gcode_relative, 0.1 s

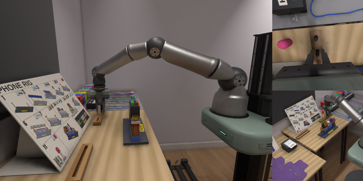R 683 -228 836, 0 0 -100, -100 0 0, 25. Base. Camera 548 654 1129, -9 -98 -20, -100 9 -1

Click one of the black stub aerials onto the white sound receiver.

G91 G1 X0.0 Y0.0 Z0.0 A0.0 B0.0 C0.0 S0.0
